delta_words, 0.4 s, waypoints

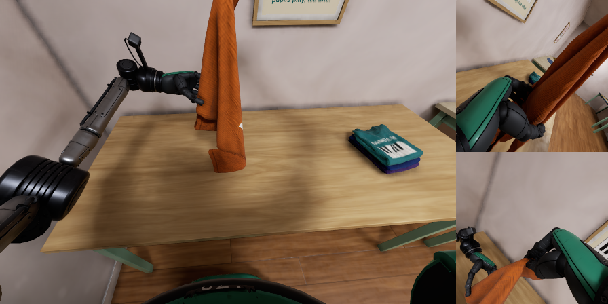R 4 -7 450, -30 93 21, -46 -34 82, 0, tips 14 45 123, 23 51 126, 5 53 126, -12 47 122, -28 49 109. L -57 246 442, 76 30 -58, -61 1 -79, 63, tips 15 -13 124, 21 -102 125, 4 -80 126, -12 -81 122, -27 -80 109. Base. Camera 602, 0 74 68, 100 0 0

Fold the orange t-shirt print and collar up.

R right 0 ccw 1t508539474i495473485m500485491r500500500l500501500 L right 3 away 3 tipleft 1 close 8t500495500i500498500m500509500r500508500l499508500 B500500500
